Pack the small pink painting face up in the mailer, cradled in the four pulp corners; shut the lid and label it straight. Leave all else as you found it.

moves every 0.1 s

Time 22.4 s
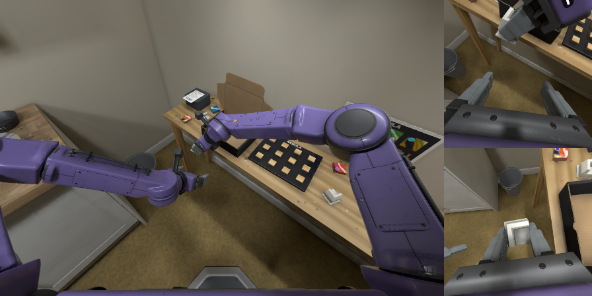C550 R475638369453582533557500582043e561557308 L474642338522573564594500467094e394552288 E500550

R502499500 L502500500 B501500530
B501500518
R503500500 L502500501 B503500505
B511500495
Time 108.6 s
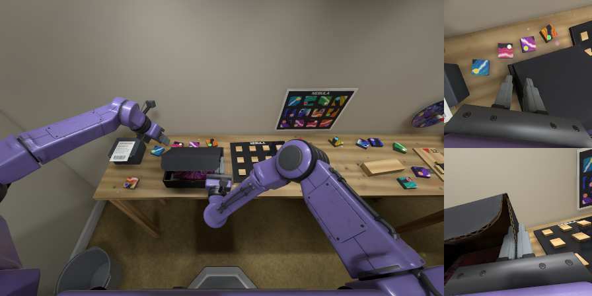C550 R498642356505492600600505495006e545579307 L443633372530591527587485452024e384568284 E500550

L566514520503515472500
L567515519504515471500
L562514516504513473540
L551513512503510478540
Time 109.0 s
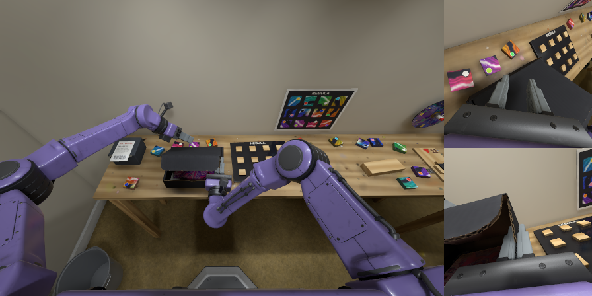C550 R498642356505492600600505495006e545579307 L467638378563575522567461437051e393580292 E500550

L539513506502507484540
L527514500502504491526
L520515496
L514514494
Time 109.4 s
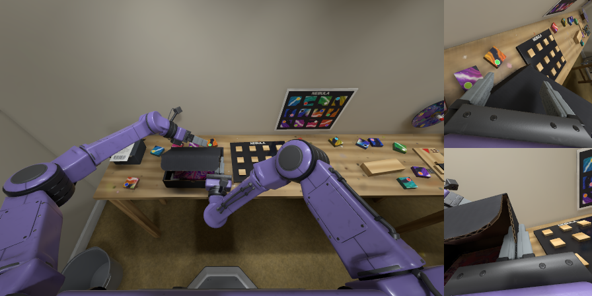C550 R498642356505492600600505495006e545579307 L477642379572567520560455433090e399587295 E500550

L510511495
L506507497
hold
hold
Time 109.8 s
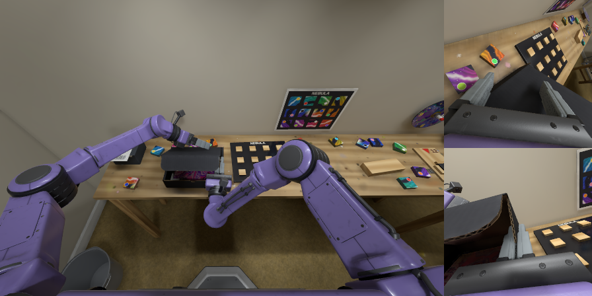C550 R498642356505492600600505495006e545579307 L479645378572567520560455433090e400589295 E500550

hold
R501500500501500500518
hold
hold
R500500500
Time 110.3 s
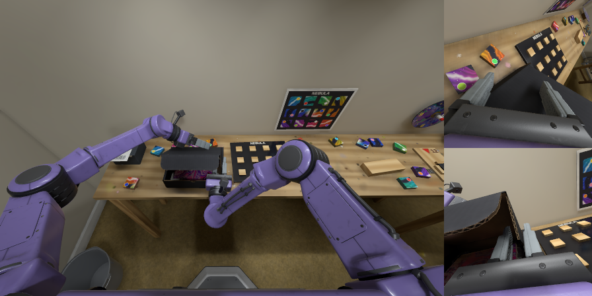C550 R498642356505491599600505496024e545579306 L479645378572567520560455433090e400589295 E500550

R500501498498501500500 L500500499
R499501490494501500500
R499502480489500500500
R498503465481500500500
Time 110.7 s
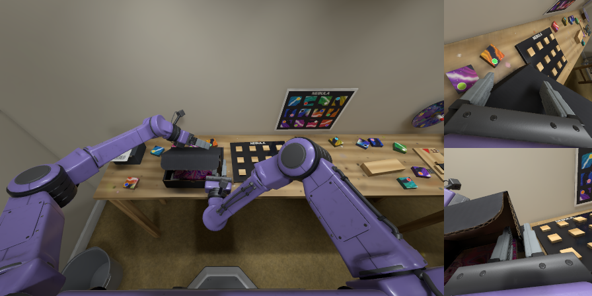C550 R498643352505500600600505495024e546578307 L479645378572567520560455434090e400589295 E500550

R497504453475500500500
R495504444470500500500 L500500499500500500500
R490503442469498500496 L500502500
R477499447471494498500 L500507500
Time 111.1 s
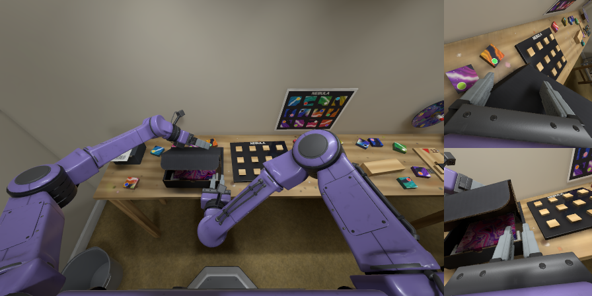C550 R495644333504535594600503494020e553574308 L478645378572566520560455434090e400589295 E500550

R465494456474490497496 L500512501
R457484470475486497500 L500514500
R457477483477484497496 L499512501
R464475499480485498500 L500508500
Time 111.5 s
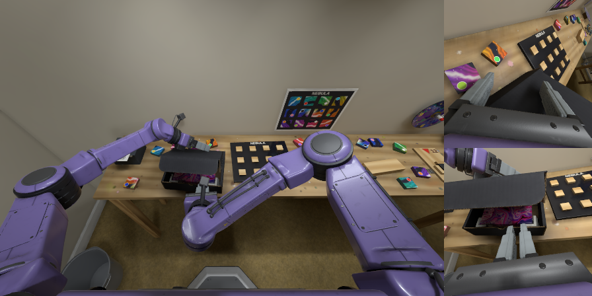C550 R481638323492561579599499511012e558575309 L479649378572566520560455434090e401591295 E500550

R473479508485488499497
R483487514490492499500
R490494514494495500497
hold
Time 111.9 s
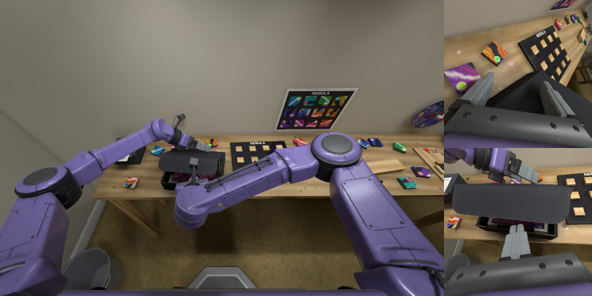C550 R475634327486570569598500520001e562577309 L479649378572567520560455434090e401591296 E500550

R499500504499499500497
hold
hold
hold
R497498496500502500500 L501496497500502500500
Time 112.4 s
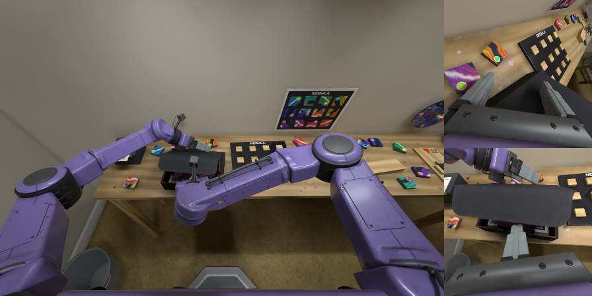C550 R475634327486571569598500520000e563577309 L479649378572567520560455434090e401591296 E500550

R494496491500504500500 L502491494500504500500
R491494485500506500500 L503488490500506500500
R489494482500506500500 L503488487500506500500
R491494484500506500500 L503491487500506500500
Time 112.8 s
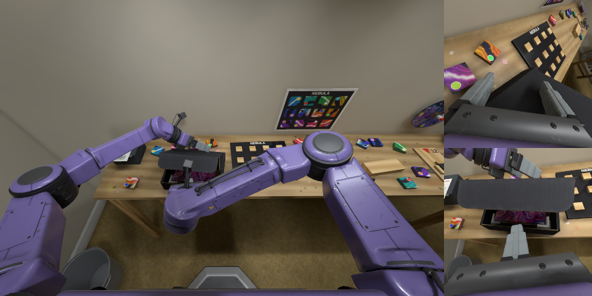C550 R472632322490571570599500514000e557576309 L480646375573567515555455430090e400590295 E500550

R493496489 L502495489500505500500
R497498495500503500500 L502501494
L501507498
L501510500
